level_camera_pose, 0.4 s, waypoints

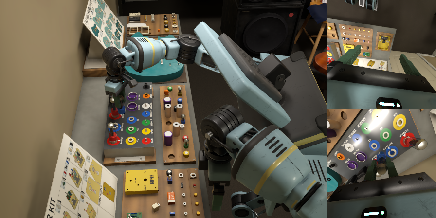R -193 916 1056, 1 100 0, -41 0 -91, 28. L 112 721 511, 0 100 0, -5 0 -100, 110. Base. Camera 1081, -1 67 74, 100 2 0
R452729514501600500459500409028 L528680378500600500495500400110 B500500500

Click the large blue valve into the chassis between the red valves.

R444736506500600500476500403020
